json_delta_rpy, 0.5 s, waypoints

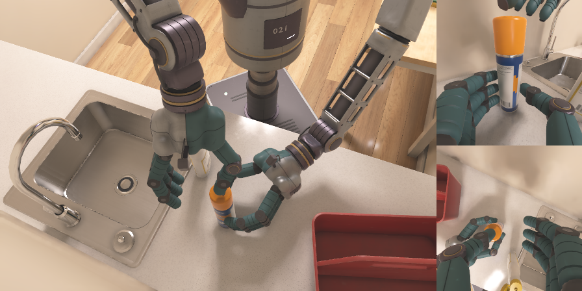R 715 -502 256, 32 -15 -94, -34 -94 4, 73, tips 0 -52 232, 37 49 235, 0 49 234, -37 49 234. L 732 -445 68, 21 -95 -22, -98 -21 0, 51, tips 0 41 231, 37 -37 234, 0 -39 234, -37 -38 234. Camera 1038 -497 968, -49 10 -86, 35 93 -10

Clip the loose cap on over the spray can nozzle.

{"right": {"position": {"x": -2.5, "y": -5.7, "z": -25.0}, "rotation": {"roll": -0.2, "pitch": -0.2, "yaw": -0.5}, "thumb": {"thumb_x": 0.0, "thumb_y": -0.3, "thumb_z": 0.0}, "index": {"index_x": 0.0, "index_y": -0.4, "index_z": 0.1}, "middle": {"middle_x": 0.0, "middle_y": 0.1, "middle_z": -0.1}, "ring": {"ring_x": 0.0, "ring_y": 0.2, "ring_z": 0.0}}, "left": {"position": {"x": -0.3, "y": 0.9, "z": 0.1}, "grip": 0.18, "thumb": {"thumb_x": 0.0, "thumb_y": -16.8, "thumb_z": -4.8}, "index": {"index_x": 0.0, "index_y": 8.4, "index_z": -2.0}, "middle": {"middle_x": 0.0, "middle_y": 9.8, "middle_z": -1.9}, "ring": {"ring_x": 0.0, "ring_y": 9.4, "ring_z": -2.1}}}
